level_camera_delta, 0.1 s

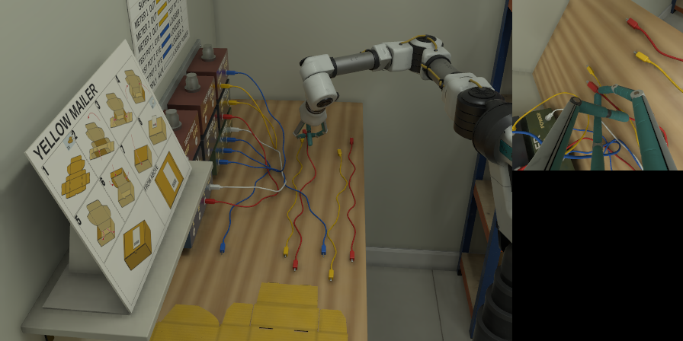R 127 956 1727, -9 79 61, 10 62 -78, 33, tips 0 53 154, 7 4 199, -7 4 199. Base. Camera 1038, -2 53 85, 100 3 0

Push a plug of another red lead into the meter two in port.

R481481459500476500501t500500500i484498494m515498494 B500500500
